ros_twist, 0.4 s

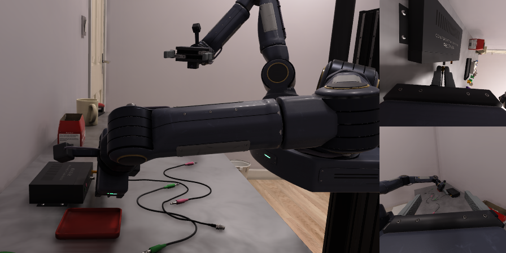R 397 -120 1074, 40 91 -7, 92 -40 1, 110. L 600 279 822, 25 -79 -56, 0 -58 81, 7. Camera 537 958 1058, -15 -97 -18, -99 14 6

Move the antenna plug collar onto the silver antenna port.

right_twist: {linear: {x: 0.000, y: 0.000, z: 0.000}, angular: {x: 0.00, y: 0.00, z: 0.00}}
right_gripper: {position: 0.110}
left_twist: {linear: {x: 0.003, y: -0.001, z: 0.005}, angular: {x: 0.00, y: 0.00, z: 0.00}}
left_gripper: {position: 0.000}
